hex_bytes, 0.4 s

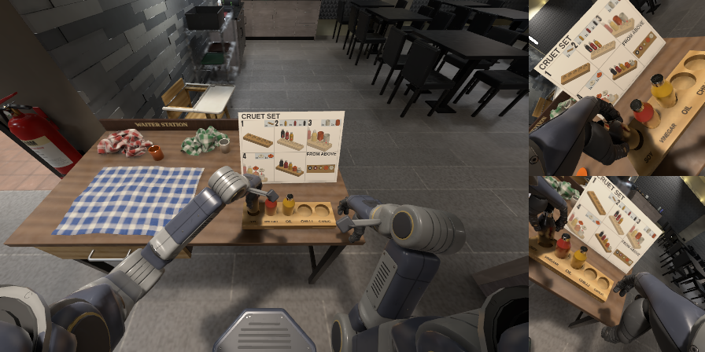R 228 478 243, 0 100 0, 0 0 100, 66, tips 15 6 125, 24 86 126, 6 87 126, -10 40 66, -22 39 60. L -38 551 377, 0 100 0, -29 0 -96, 35, tips 15 -19 124, 24 -68 125, 6 -71 125, -10 -43 56, -22 -42 51. Base. Head 0 49. Camera 1460, 0 75 66, 100 0 0

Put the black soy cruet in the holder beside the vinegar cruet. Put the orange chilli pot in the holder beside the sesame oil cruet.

8008008008008008004FF8008008008008008008008008008008008008008008008087FE810800800800C8280080080080080080080280B7ED800800800800800800800800800800800
